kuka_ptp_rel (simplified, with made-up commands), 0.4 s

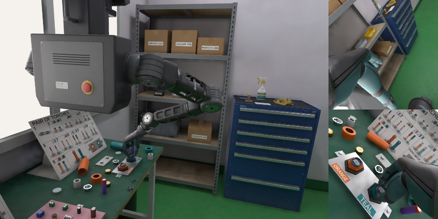R joints 61 48 -107 116 81 -36 -49, 286 -65 49, 3 2 -100, -33 94 1, 21, tips 16 27 125, 23 62 125, 7 64 126, -10 43 56. L joints 62 -5 -7 73 19 -101 -18, 680 99 432, 0 1 -100, -82 58 0, 96, tips 15 12 123, 21 -106 124, 4 -106 125, -13 -107 122. Torso joints 398. Base. Camera -742 -505 563, 94 24 -22, 26 -97 4

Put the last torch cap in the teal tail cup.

R: PTP_REL {A1 -0.52, A2 -0.39, A3 -0.09, A4 -0.83, A5 0.01, A6 0.38, A7 -0.52}
R: GRIP(6.1)
